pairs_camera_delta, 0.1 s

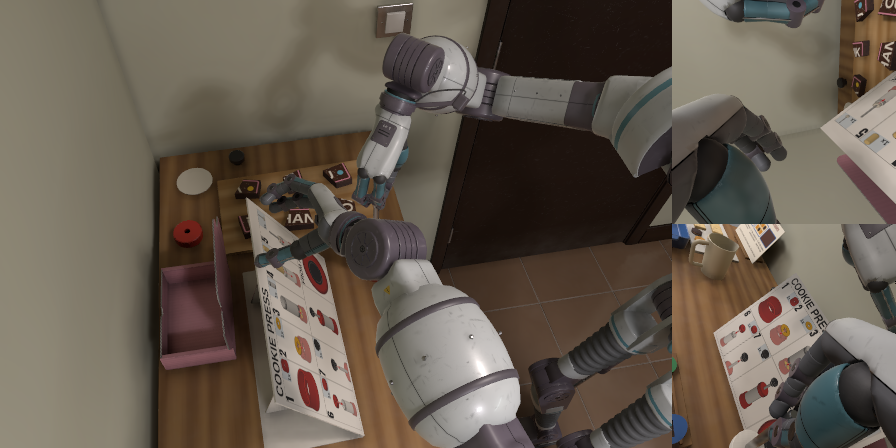R 82 -53 1114, -1 61 80, -56 66 -51, 2, tips 22 47 153, 30 69 155, 6 69 154. L -106 10 963, -86 25 44, -8 79 -60, 92, tips 21 -2 154, 30 -114 155, 5 -114 154. Base. Camera 2022, 0 -60 -80

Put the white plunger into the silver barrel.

R: position x=+9 y=-15 z=+35 rotation rx=+0.2 ry=+0.3 rz=-0.2 grip=-1 thumb thumb_x=+1 thumb_y=+5 thumb_z=-1 index index_x=+0 index_y=-3 index_z=-2 middle middle_x=+0 middle_y=-1 middle_z=-1 | L: position x=+0 y=+0 z=+0 grip=+1 thumb thumb_x=+0 thumb_y=+1 thumb_z=+0 index index_x=+0 index_y=+0 index_z=+0 middle middle_x=+0 middle_y=+0 middle_z=+0 | base forward=+0 left=+0 turn_left=+0.0
